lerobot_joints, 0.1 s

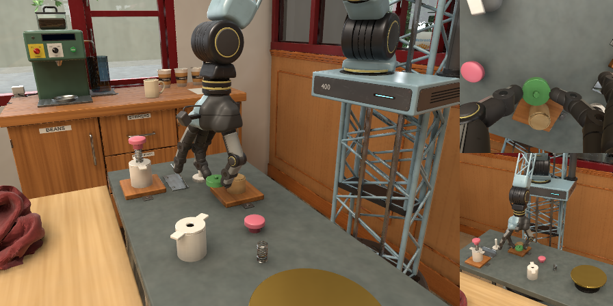R joints -15 36 -9 113 12 29 76, 669 88 84, 5 2 -100, 20 -98 -1, 39, tips 0 -32 176, 30 97 176, 0 30 178, -30 97 176. Torso joints 552. Camera 1034 708 393, -51 -79 -34, -84 55 -2
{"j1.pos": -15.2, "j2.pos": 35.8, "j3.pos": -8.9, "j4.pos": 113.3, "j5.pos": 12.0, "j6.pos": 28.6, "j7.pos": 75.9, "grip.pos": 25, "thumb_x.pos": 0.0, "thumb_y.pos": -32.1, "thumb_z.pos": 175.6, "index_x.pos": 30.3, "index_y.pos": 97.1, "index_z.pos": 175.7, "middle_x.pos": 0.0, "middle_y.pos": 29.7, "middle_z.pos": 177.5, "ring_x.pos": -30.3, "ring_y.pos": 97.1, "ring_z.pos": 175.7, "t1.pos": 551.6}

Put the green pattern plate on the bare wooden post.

{"j1.pos": -18.2, "j2.pos": 33.9, "j3.pos": -12.4, "j4.pos": 115.9, "j5.pos": 13.9, "j6.pos": 28.9, "j7.pos": 83.3, "grip.pos": 15, "thumb_x.pos": 0.0, "thumb_y.pos": -23.2, "thumb_z.pos": 172.9, "index_x.pos": 30.3, "index_y.pos": 97.4, "index_z.pos": 175.6, "middle_x.pos": 0.0, "middle_y.pos": 15.8, "middle_z.pos": 173.4, "ring_x.pos": -30.3, "ring_y.pos": 97.4, "ring_z.pos": 175.6, "t1.pos": 551.6}
